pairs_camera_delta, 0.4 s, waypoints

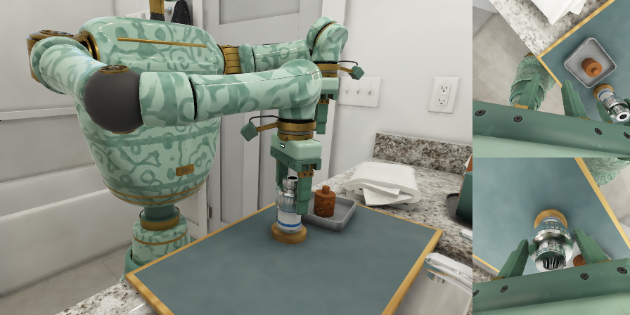R 106 79 567, 0 96 28, -29 -27 92, 73. L 207 -75 738, -1 96 28, -8 28 -96, 36. Base. Camera 323, 1 -96 -28

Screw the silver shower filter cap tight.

R: position x=+0 y=+0 z=-1 rotation rx=+0.3 ry=-36.8 rz=-10.6 | L: position x=+0 y=+0 z=+0 | base forward=+0 left=+0 turn_left=+0.0
